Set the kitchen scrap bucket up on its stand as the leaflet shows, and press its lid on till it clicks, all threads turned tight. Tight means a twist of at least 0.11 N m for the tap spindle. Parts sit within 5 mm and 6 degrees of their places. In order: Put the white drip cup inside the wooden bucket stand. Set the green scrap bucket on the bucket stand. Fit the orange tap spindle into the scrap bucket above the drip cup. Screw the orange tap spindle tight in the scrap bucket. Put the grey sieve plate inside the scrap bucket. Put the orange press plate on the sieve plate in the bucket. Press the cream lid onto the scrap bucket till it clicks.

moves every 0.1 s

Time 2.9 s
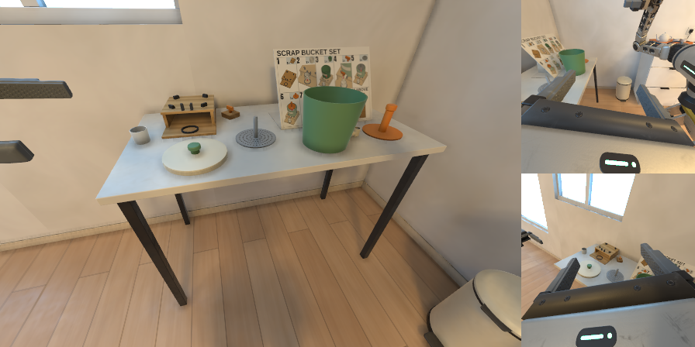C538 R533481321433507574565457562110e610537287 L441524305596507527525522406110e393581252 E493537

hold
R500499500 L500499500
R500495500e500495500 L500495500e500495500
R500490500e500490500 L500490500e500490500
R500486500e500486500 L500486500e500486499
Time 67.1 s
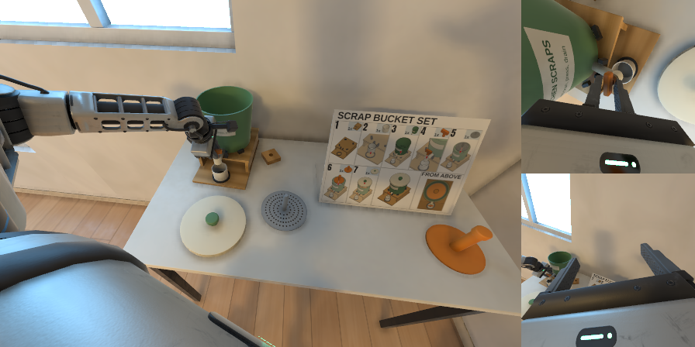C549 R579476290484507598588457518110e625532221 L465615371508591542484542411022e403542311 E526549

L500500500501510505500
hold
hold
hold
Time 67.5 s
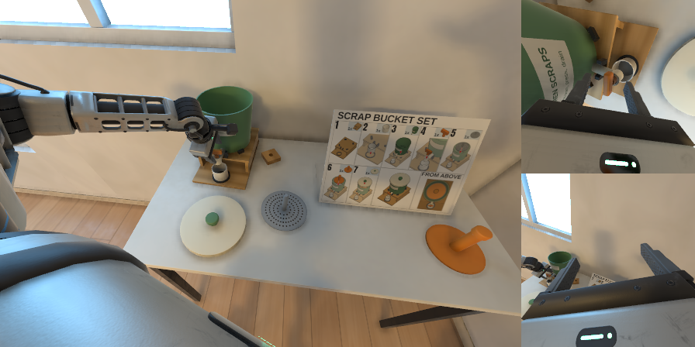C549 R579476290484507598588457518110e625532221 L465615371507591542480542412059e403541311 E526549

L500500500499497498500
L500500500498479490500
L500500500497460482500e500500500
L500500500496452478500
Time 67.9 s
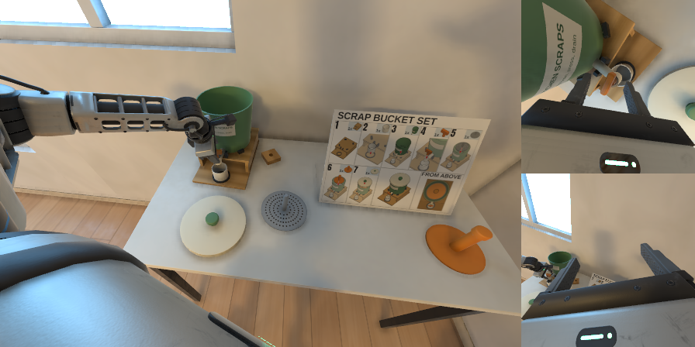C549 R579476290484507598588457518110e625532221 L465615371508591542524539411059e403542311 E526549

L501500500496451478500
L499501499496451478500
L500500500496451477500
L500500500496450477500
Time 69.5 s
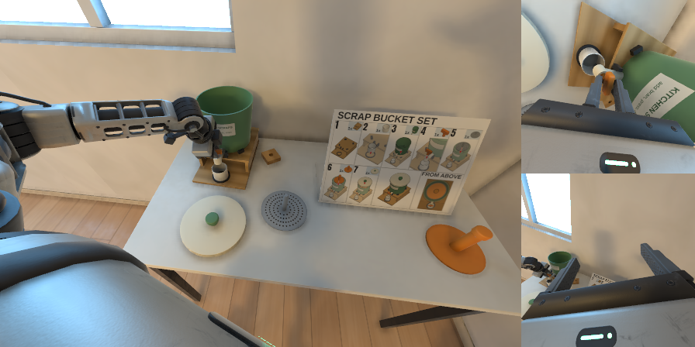C549 R579476290484507598588457518110e625532221 L465615371508591542503458591022e402548309 E526549

L500501500500500500500
hold
L500500500
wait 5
L500500500501521510500
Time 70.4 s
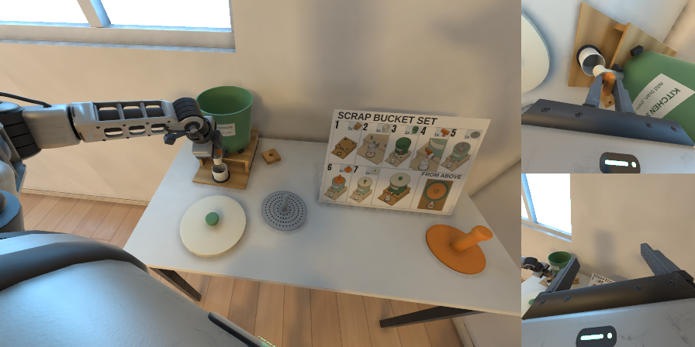C549 R579476290484507598588457518110e625532221 L465615371508591542503458591022e402548309 E526549

L500500500503542519500
L500500500504549522500
L500500500504549523497
L500500499504549523496
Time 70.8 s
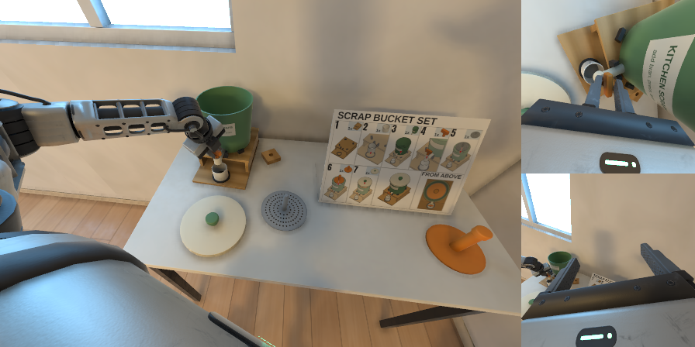C549 R579476290484507598588457518110e625532221 L465615371507591542570466563020e403546309 E526549

L500501499504550523500e500492502
L500501500504550523503
L500500500504550522500
L500500500504549522500
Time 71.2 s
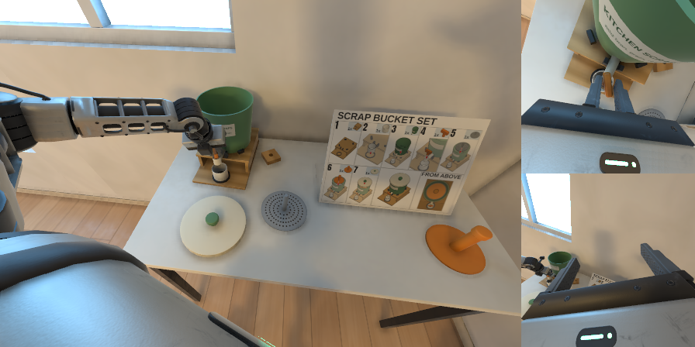C549 R579476290484507598588457518110e625533221 L465615371507591542600491503022e403544310 E526549

L500500500504549523500
L500500500504550523500
L500500500504550522500
L500500501504550522500
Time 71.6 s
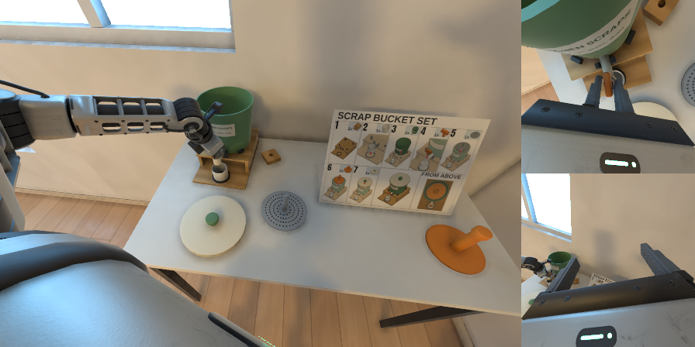C549 R579476290484507598588457518110e625532221 L464616371508591541565527429022e403543310 E526549

L500500501504550523500
L500500501504549523500e502494503
L500499500504546521537
L500499501503529513500
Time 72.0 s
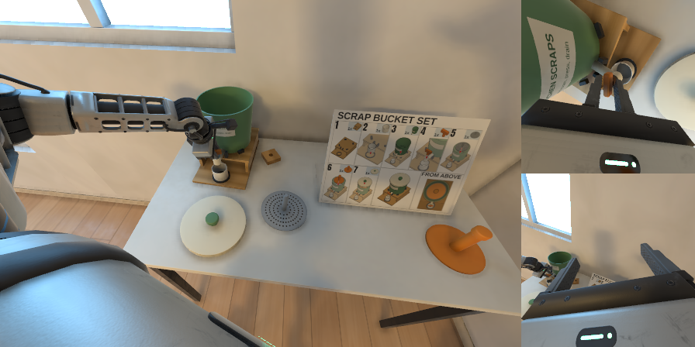C549 R579476290484507598588457517110e625532221 L465616371508591541490542410022e403541311 E526549

hold
hold
L500500499500497498500
L500500499498479491500
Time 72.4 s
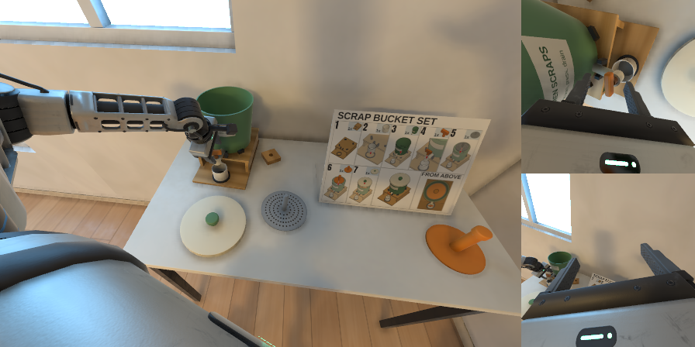C549 R579476290484507598588457518110e625532221 L465615371508591542482542411059e403541311 E526549

L500500500496460482500
L500501500496452478500
L499501500496451478500
L500500500496451477500
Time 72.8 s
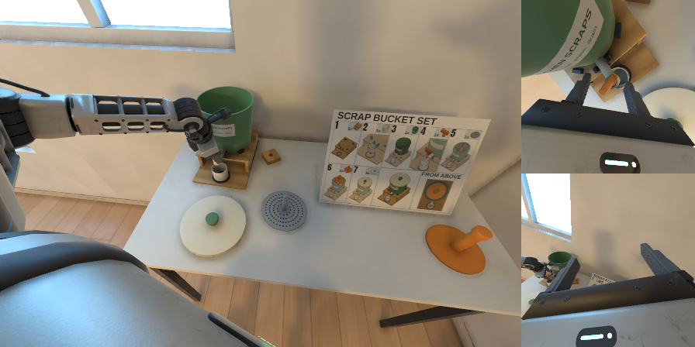C549 R579476290484507598588457518110e625532221 L464616371507591541552532421059e403543311 E526549

L501499500496450477500e499501499
L500500500496450478500
L500500500496451478500
L500500500496450477500
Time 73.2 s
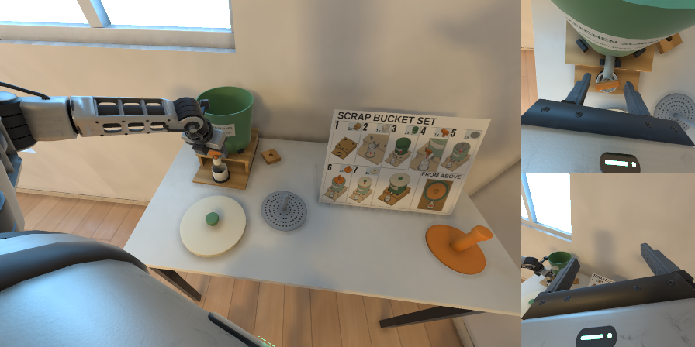C549 R579476290484507598588457518110e625532221 L465615371508591541598501480059e403544310 E526549

L500500500496450477500
L500500500496451478500
L500500500496451478500e500501500
L500500500496450477500
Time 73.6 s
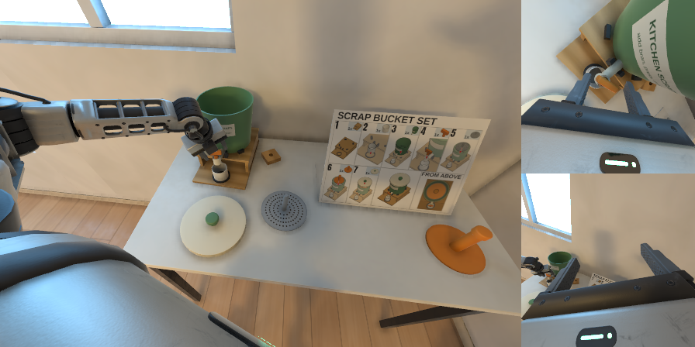C549 R579476290484507598588457517110e625532221 L465615371508591541580470552059e403546310 E526549

L500500500496450477500
L500501499496451478500
L500500500496454479463
L500501500498471487500
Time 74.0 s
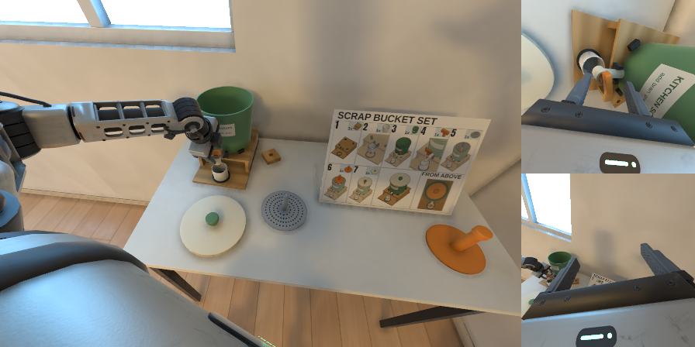C549 R579476290484507598588457518110e625532221 L465615371508591541512458590059e402548309 E526549

L500502500499490496500
L500501500
hold
hold
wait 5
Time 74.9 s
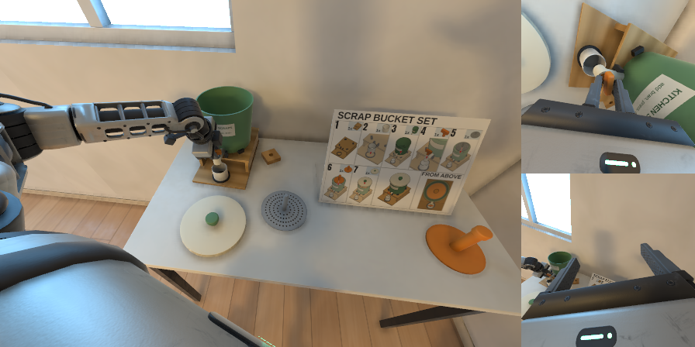C549 R579476290484507598588457518110e625532221 L465616371507591541503459591022e403548309 E526549

L500500501502521509500
L500500501504542519500
L499500501504549523500e500493502
L499500501504549523497
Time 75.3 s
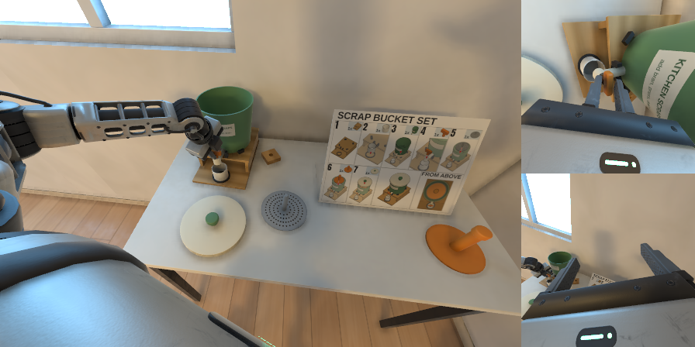C549 R579476290484507598588457518110e625532221 L465616371508591541554462575023e403547309 E526549

L500500501504550523500
L500499500504550522500
L501500500504550522500
L500500500504550523500
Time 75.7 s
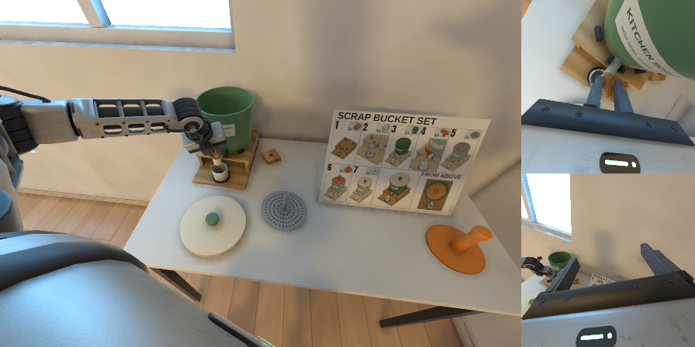C549 R579476290484507598588457518110e625532221 L464616371508591541598486512020e403545310 E526549

L500501500504550523500
L500500500504550522500e500492502
L500500500504550522500
L500500500505550523500
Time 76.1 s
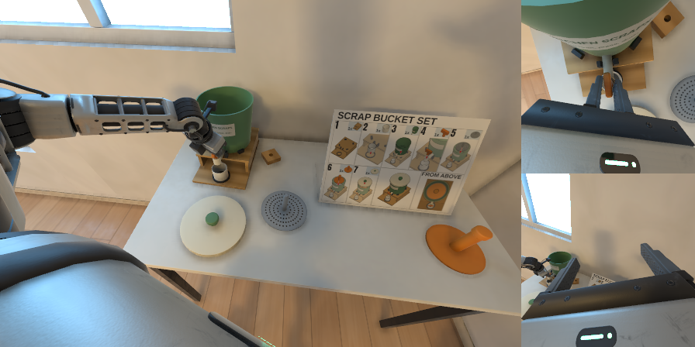C549 R579476290484507598588457517110e625532221 L464616371508591541578520441021e403543311 E526549

L500500500505550523500
L500500500504549523500
L500500500504549523500
L500500501504546521538
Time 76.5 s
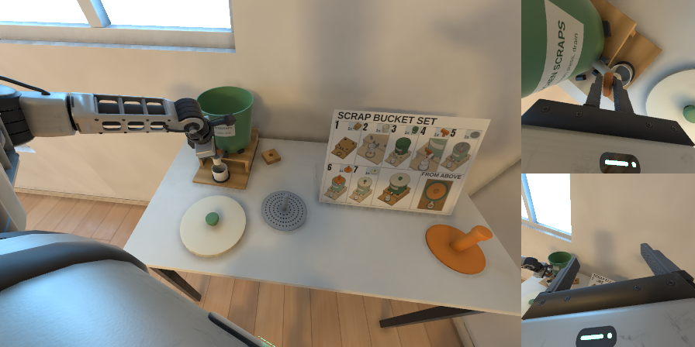C549 R579476290484507598588457517110e625532221 L465616371507591541508541409021e403542311 E526549

L500500501502529513500
hold
L500501500500502501500
L500500500500497498500
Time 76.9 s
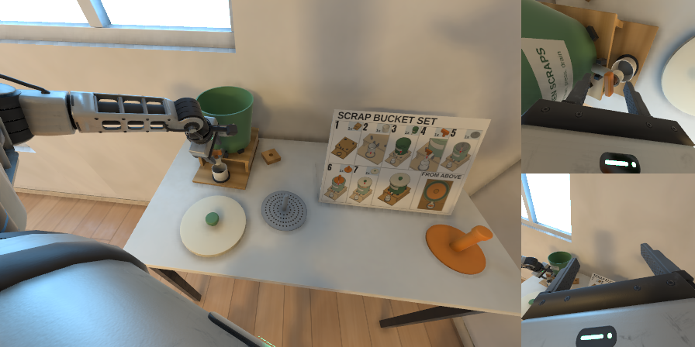C549 R579476290484507598588457518110e625532221 L465616371507591541479542412059e403541311 E526549

L500500500498479490500
L500500500497460482500
L500500500496452478500e500500500
L500500500496451477500
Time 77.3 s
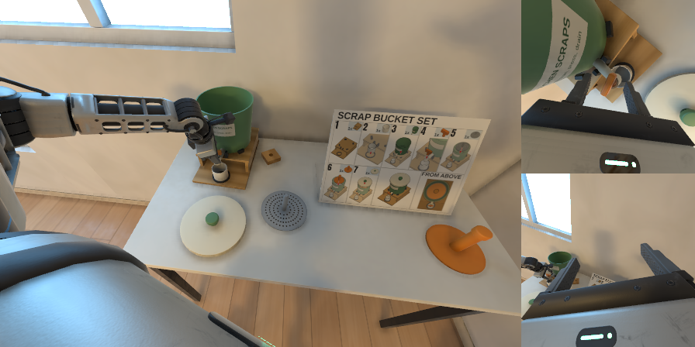C549 R579476290484507598588457518110e625532221 L465616371508591541533537413059e403542311 E526549

L500500500496450478500
L500501499496450478500
L500500500496451477500
L500500500496451477500
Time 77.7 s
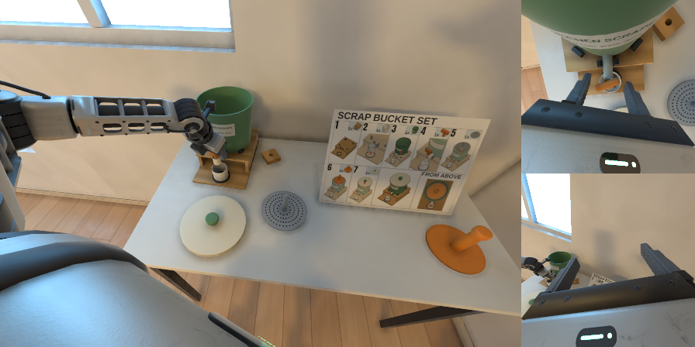C549 R579476290484507598588457518110e625532221 L465616371507591541587514453059e403544310 E526549

L500500500496450478500
L500500500496450478500
L500500500496450477500e499500499
L500500500496451477500
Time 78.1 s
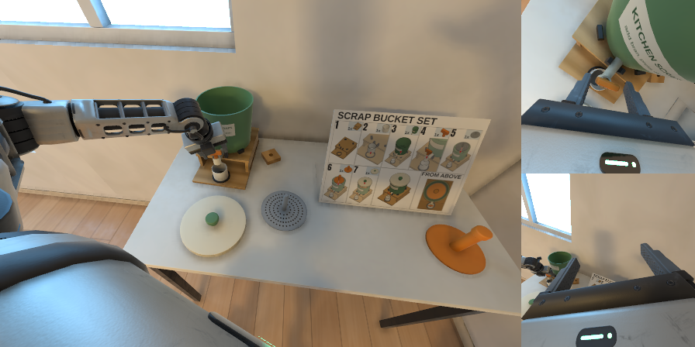C549 R579476290484507598588457518110e625532221 L465616371508591541591477535059e403545310 E526549

L500499500496451478500
L500501500496450478500
L500500500496450477500
L499500500496454479463
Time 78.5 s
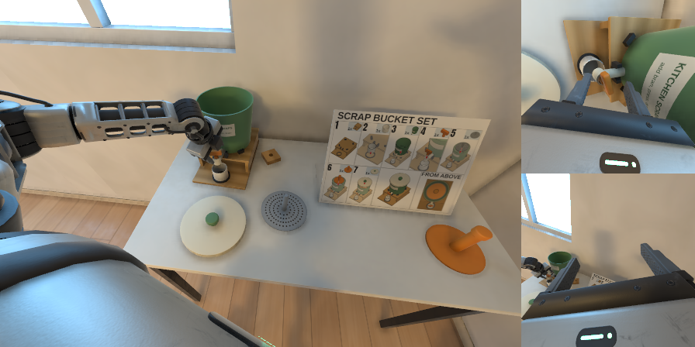C549 R579476290484507598588457518110e625532221 L465616371508591541531458585059e403548309 E526549

L499501500498472487500
L499502500499490496500
hold
hold
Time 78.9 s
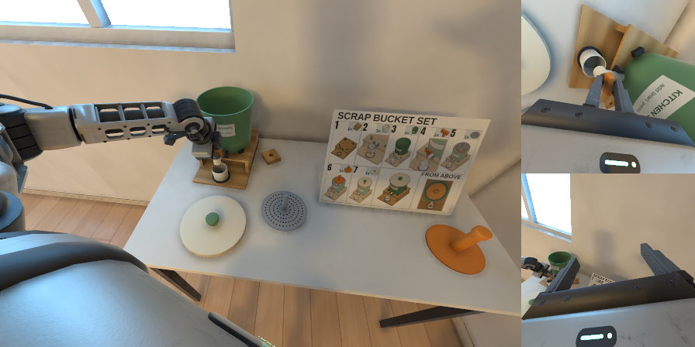C549 R579476290484507598588457517110e625532221 L464616371507591541504459591022e403548309 E526549

hold
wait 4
L500500500502521509500
L500500500504542519500
L499500500504549522500e500493502
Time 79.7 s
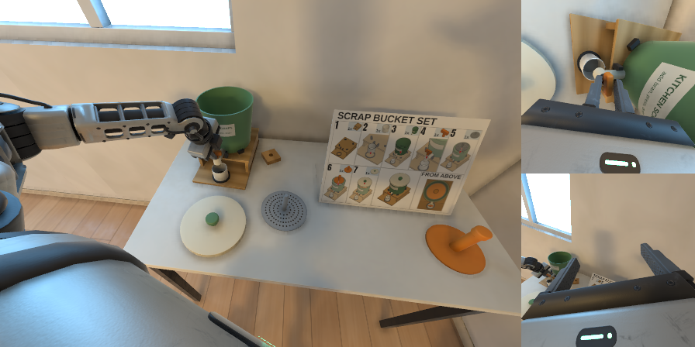C549 R579476290484507598588457518110e625532221 L464616371508591541527458587022e402548309 E526549

L499500500504549523500
L500500500504550523500
L500501499504550523500
L500501500504550523500
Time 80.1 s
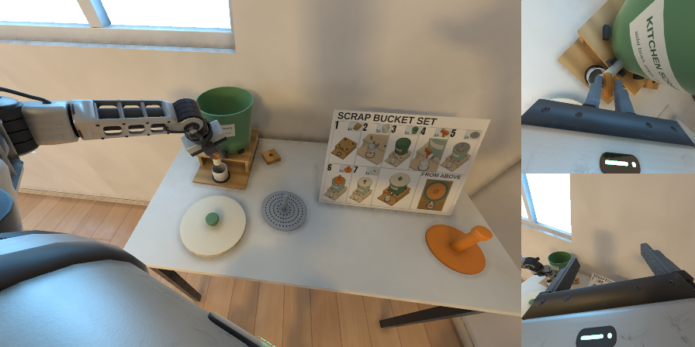C549 R579476290484507598588457518110e625533221 L464616371508591542593479530022e403546310 E526549

L500501500504550523500
L500501500504549523500
L499501499504549523500e501495502
L499501500504550522500
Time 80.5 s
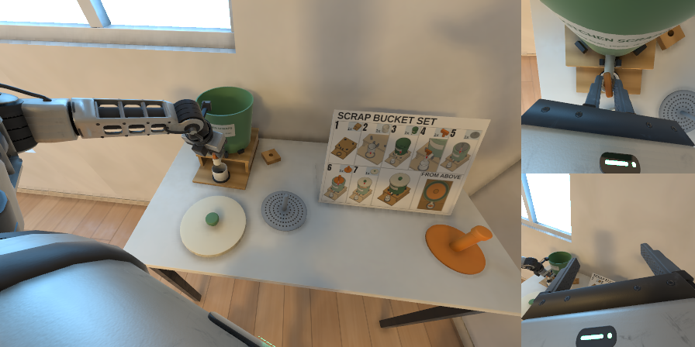C549 R579476290484507598588457518110e625533220 L464616371507591542589513457022e403544310 E526549

L500500500504550522500
L499500500504549523500
L499500501504549523500
L499500501504550523500e501495502
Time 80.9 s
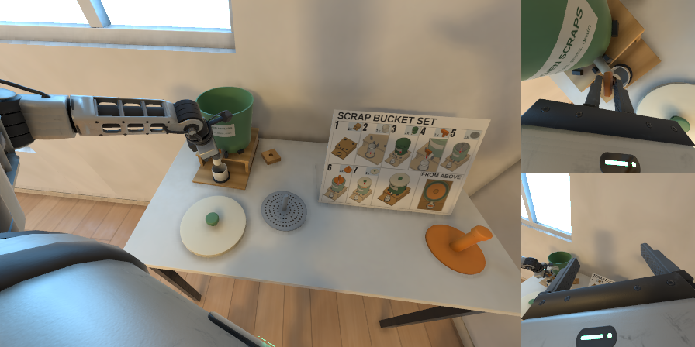C549 R579476290484507598588457518110e625533220 L464617371508591541528538412022e403543311 E526549

L499499501504546521537
L500499501503529513500
hold
hold
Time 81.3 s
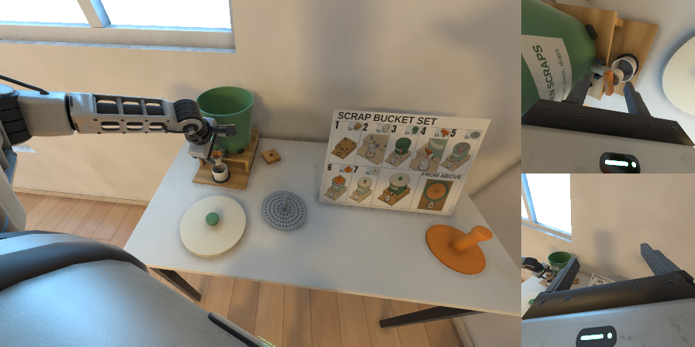C549 R579476290484507598588457517110e625532221 L464616371508591542479542412059e403541311 E526549

L500500500499497499500
L500500500498479491500
L500500500497460482500
L500500500496452478500
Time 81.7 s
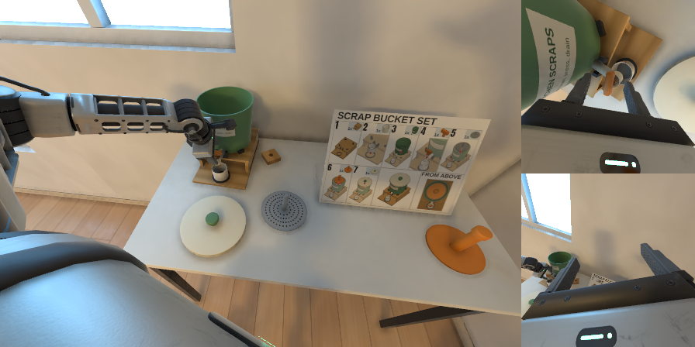C549 R579476290484507598588457518110e625532221 L464616371507591541512540409059e403542311 E526549

L500500500496451477500e499501499
L500500500496450477500
L500500500496450477500
L500500500496450478500
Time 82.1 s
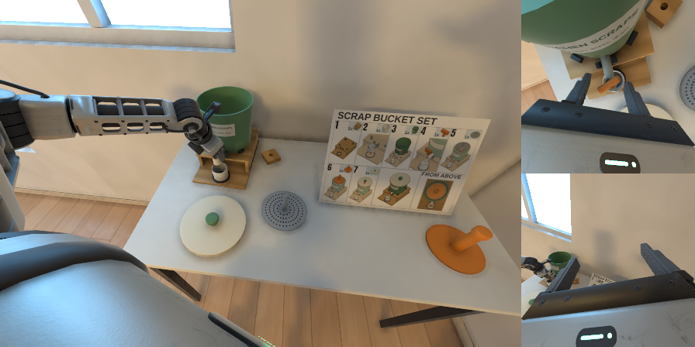C549 R579476290484507598588457518110e625532221 L464616371508591541581518445059e403543310 E526549

L500500500496451478500
L500500500496451477500
L500500500496450477500
L500500500496450478500e500500500
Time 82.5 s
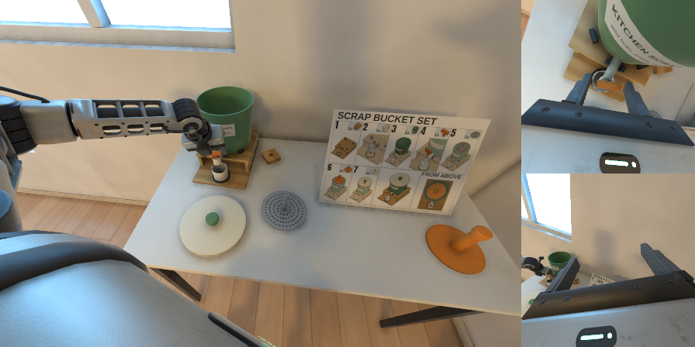C549 R579476290484507598588457518110e625532221 L464616371508591541599488507059e402546309 E526549

L500500500496451478500
L500500500496451477500
L500501499496450477500
L500500500496450478500
